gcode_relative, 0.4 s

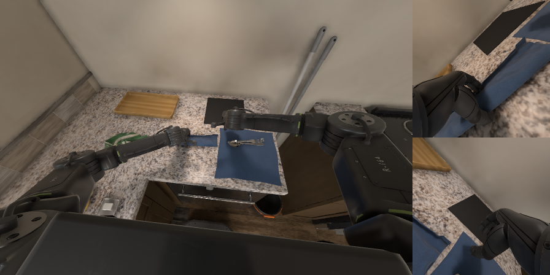R 590 -40 1012, 12 2 -99, 99 9 12, 35, tips 12 16 104, 18 63 105, 3 63 105, -10 63 102, -23 66 92. L 529 152 929, 2 0 -100, -100 0 -2, 51, tips 13 -7 105, 17 -72 105, 3 -71 105, -11 -69 102, -23 -69 92. Base. Head 6 54. Camera 127 8 1541, 58 6 -81, 10 -100 0

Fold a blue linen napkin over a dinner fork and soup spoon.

T1 G91 G1 X0.0 Y0.0 Z0.0 A0.0 B0.0 C0.0 S34.8
T2 G91 G1 X0.0 Y0.0 Z0.0 A0.0 B0.0 C0.0 S45.1
T2 M100 (thumb) 0.1 -4.8 -0.5
T2 M100 (index) 0.0 1.2 0.0
T2 M100 (middle) 0.0 1.8 0.0
T2 M100 (ring) 0.0 6.5 0.1
T2 M100 (little) -0.2 7.5 0.1
